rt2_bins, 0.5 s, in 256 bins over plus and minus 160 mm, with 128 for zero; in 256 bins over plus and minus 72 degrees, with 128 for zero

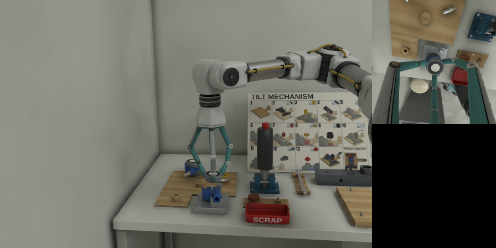R 562 -246 876, 0 -1 -100, -100 -4 0, 41, tips 0 -23 197, 25 16 199, -24 16 199. Base. Camera 64 679 1277, 52 -82 -23, -85 -52 -3

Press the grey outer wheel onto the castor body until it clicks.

0 128 128 128 128 128 128 216 128 127 129 128 128 128 129 129 128 128 128 128
